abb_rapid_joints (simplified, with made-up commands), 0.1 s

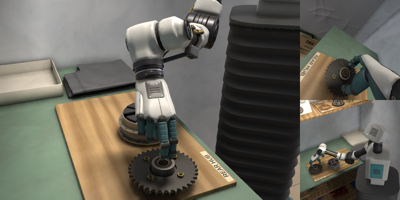R joints 39 9 68 26 -75 -30, 625 -253 99, -1 1 -100, 89 46 0, 64, tips 15 7 124, 24 86 125, 6 86 125, -10 40 65, -21 40 59. Torso joints 448. Base. Camera 1164 -125 471, -86 -25 -44, -28 96 0
MoveAbsJ [39.0,8.9,67.8,26.2,-75.1,-30.2], v10, fine, tool0;
g_MoveTo 63.8;
Set_thumb [14.8,7.3,124.2];
Set_index [23.8,86.0,125.1];
Set_middle [6.3,86.1,125.1];
Set_ring [-9.7,40.4,65.2];
Set_little [-21.4,39.7,58.8];
Set_torso [448.1];
Set_base [0.0,0.0,0.0];

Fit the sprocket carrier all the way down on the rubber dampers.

MoveAbsJ [40.3,7.0,62.8,22.5,-70.3,-28.4], v200, fine, tool0;
g_MoveTo 64.1;
Set_thumb [14.9,6.5,124.1];
Set_index [23.3,85.8,125.3];
Set_middle [6.8,85.7,125.0];
Set_ring [-9.7,40.4,66.0];
Set_little [-21.4,39.2,59.2];
Set_base [0.1,0.0,0.0];
